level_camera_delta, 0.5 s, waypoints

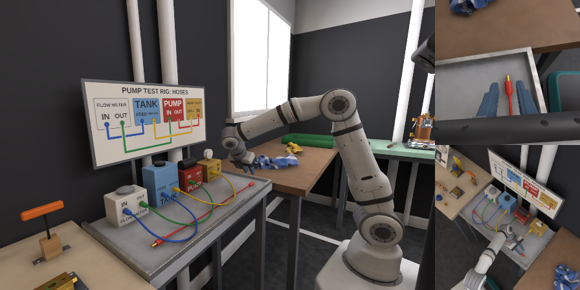R 139 310 905, 41 77 49, 76 1 -65, 27. Camera 391, 0 20 98, 100 2 0

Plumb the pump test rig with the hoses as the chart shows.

R507564510500497499500
